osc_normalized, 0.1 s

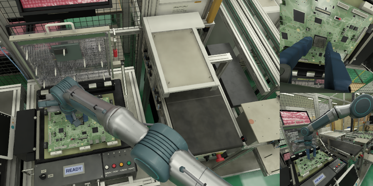R 632 523 943, 5 11 -99, 0 99 11, 41. Camera 219 367 1841, 47 -14 -87, -19 -98 5

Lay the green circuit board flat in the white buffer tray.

[-0.004, -0.006, -0.020, 0.000, 0.000, 0.000, 0.08]
